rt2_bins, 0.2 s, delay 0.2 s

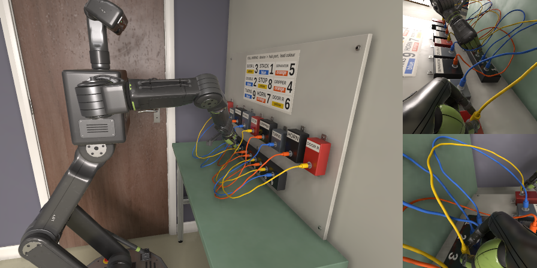R 612 106 107, 68 3 -73, -6 100 -1, 2, tips 14 35 125, 16 59 126, 7 45 65, -10 42 58, -21 41 53. L 618 385 230, 62 2 -79, -4 100 0, 2, tips 14 -34 125, 16 -58 125, 6 -44 66, -10 -42 58, -21 -41 53. Base. Camera 175 -890 497, 23 93 -29, 97 -24 2

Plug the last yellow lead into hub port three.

0 129 128 128 128 128 128 254 128 129 127 128 126 128 128 128 128 128 128 128 128 128 128 129 127 128 128 134 128 254 128 126 127 128 130 127 128 128 127 127 128 127 128 127 127 128 128 128
